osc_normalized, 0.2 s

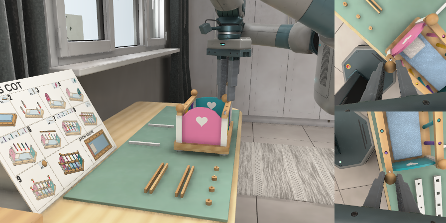R 403 -187 197, 0 1 -100, 95 -32 0, 25. L 399 80 196, 0 0 -100, 79 -61 0, 25. Base. Camera 343 985 374, 25 -94 -24, -97 -25 0

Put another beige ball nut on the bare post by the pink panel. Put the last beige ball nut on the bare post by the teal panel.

[-0.002, 0.005, -0.044, 0.000, 0.000, 0.000, 0.76, 0.000, -0.002, -0.042, 0.000, 0.000, 0.000, 1.00, 0.000, 0.000, 0.000]
